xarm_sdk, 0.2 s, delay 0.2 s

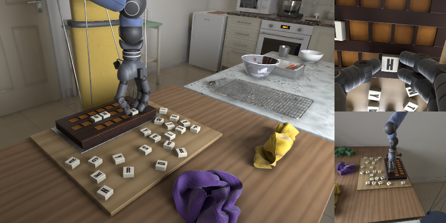R 628 -217 69, 1 0 -100, -19 98 -1, 28, tips 0 -27 177, 15 24 178, -15 24 178. Base. Camera 1334 -627 475, -69 56 -46, 61 79 4
arm.set_servo_cartesian([627.9, -217.2, 69.2, -179.7, 0.6, -169.2])
arm.set_gripper_position(156)
arm.move_thumb(0.0, -26.5, 176.6)
arm.move_index(15.2, 23.8, 178.0)
arm.move_middle(-15.2, 23.9, 178.2)
base.move(0.0, 0.0, 0.0)

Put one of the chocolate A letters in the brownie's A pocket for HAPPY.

arm.set_servo_cartesian([632.2, -212.1, 74.8, -179.7, 0.6, -170.2])
arm.set_gripper_position(168)
arm.move_thumb(0.0, -26.7, 176.4)
arm.move_index(15.2, 26.1, 178.0)
arm.move_middle(-15.2, 25.5, 178.2)
base.move(0.0, 0.1, 0.0)
